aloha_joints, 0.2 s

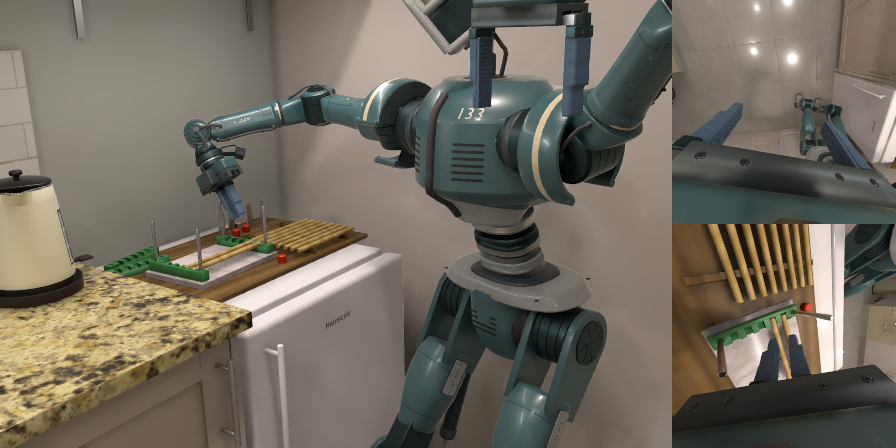R joints 63 97 -75 75 -62 101 137, 263 -570 120, -19 47 -86, -31 80 51, 15. L joints -8 139 20 77 137 -105 6, 389 412 454, 0 0 -100, 0 -100 0, 110. Torso joints 413. Base. Camera 960 920 535, -53 -81 -27, -83 56 -4
[-0.143, 2.423, 0.349, 1.339, 2.388, -1.830, 0.103, 1.00, 1.103, 1.692, -1.307, 1.310, -1.079, 1.765, 2.389, 0.13, 0.413, 0.000, 0.000, 0.000]

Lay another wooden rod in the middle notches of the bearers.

[-0.144, 2.423, 0.349, 1.339, 2.388, -1.830, 0.103, 1.00, 1.173, 1.795, -1.428, 1.311, -1.086, 1.755, 2.281, 0.13, 0.413, 0.000, 0.000, 0.000]
